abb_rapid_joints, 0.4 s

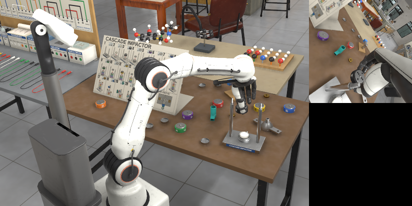R joints 16 19 90 20 55 -92, 708 -88 146, 9 -13 -99, 77 63 -1, 48, tips 21 31 177, 30 102 178, 6 101 178, -18 95 173, -39 98 155. Torso joints 374. Base. Camera -578 -875 1083, 59 62 -52, 69 -72 -7
MoveAbsJ [16.2,19.2,89.7,19.6,55.3,-91.7], vmax, fine, tool0;
g_MoveTo 48.4;
Set_thumb [20.8,31.5,176.7];
Set_index [29.7,101.7,178.4];
Set_middle [5.5,100.7,177.9];
Set_ring [-17.7,95.3,172.7];
Set_little [-39.4,98.3,155.3];
Set_torso [374.3];
Set_base [0.0,0.0,0.0];

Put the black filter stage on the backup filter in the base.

MoveAbsJ [22.1,15.1,98.0,22.6,53.9,-98.5], vmax, fine, tool0;
g_MoveTo 33.4;
Set_thumb [22.1,45.2,174.5];
Set_index [29.8,92.2,177.0];
Set_middle [5.8,96.9,177.0];
Set_ring [-17.7,95.9,172.8];
Set_little [-39.4,98.2,155.3];
Set_base [0.0,0.2,0.0];
